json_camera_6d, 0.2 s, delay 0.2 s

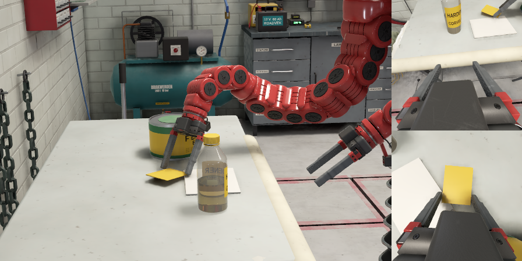R -53 102 1722, -31 93 -20, -80 -14 58, 74. L 286 105 1484, -77 62 15, -3 -26 96, 80. Camera 1501, -2 -96 -26
{"right": {"position": [-0.053, 0.102, 1.722], "rotation": [-0.509, -0.342, -0.790, -0.803, -0.141, 0.579], "gripper": 0.074}, "left": {"position": [0.286, 0.105, 1.484], "rotation": [-0.636, -0.740, -0.221, -0.029, -0.264, 0.964], "gripper": 0.080}}

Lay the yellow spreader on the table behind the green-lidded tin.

{"right": {"position": [-0.075, 0.099, 1.735], "rotation": [-0.673, -0.436, -0.598, -0.574, -0.204, 0.793], "gripper": 0.072}, "left": {"position": [0.286, 0.105, 1.484], "rotation": [-0.636, -0.740, -0.221, -0.029, -0.264, 0.964], "gripper": 0.080}}
